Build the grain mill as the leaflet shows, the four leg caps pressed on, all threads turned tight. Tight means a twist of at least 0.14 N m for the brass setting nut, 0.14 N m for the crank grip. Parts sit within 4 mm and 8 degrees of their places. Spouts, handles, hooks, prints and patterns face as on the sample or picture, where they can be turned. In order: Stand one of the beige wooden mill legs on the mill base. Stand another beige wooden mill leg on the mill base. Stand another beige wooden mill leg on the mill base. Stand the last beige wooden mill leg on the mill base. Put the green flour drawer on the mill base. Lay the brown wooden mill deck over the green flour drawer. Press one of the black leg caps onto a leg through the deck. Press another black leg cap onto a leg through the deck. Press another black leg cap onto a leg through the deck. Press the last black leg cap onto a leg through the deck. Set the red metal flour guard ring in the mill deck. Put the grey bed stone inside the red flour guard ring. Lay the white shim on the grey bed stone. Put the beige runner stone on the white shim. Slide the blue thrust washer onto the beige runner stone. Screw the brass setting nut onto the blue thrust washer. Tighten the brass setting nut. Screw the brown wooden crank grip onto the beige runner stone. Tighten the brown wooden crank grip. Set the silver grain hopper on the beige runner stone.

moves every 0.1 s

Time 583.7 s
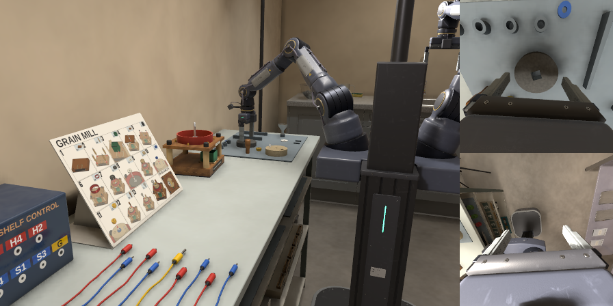C515 R720520654500600500594500466110e724467576 L521606708500600500543500590110e572500672

L500499499
hold
L499499499
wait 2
L501499499
hold
L501501499
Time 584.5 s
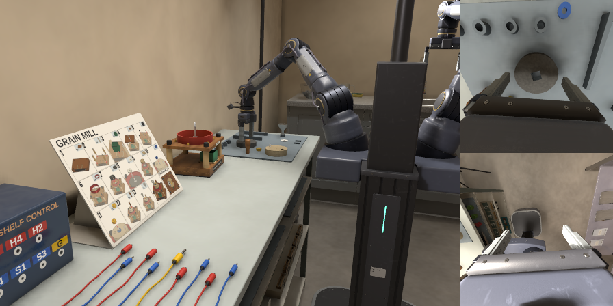C515 R720520654500600500594500466110e724467576 L521606708500600500543500590110e572500672

L501505499
L500509499
L500511499
L500511499
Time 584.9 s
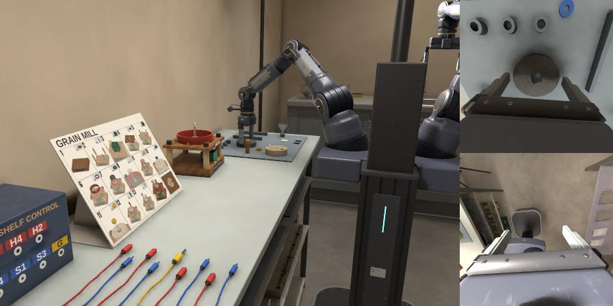C515 R720520654500600500594500466110e724467576 L521609709500600500543500590110e571502673

L500510499e501509506
L500506499500500500500
L501502499
hold
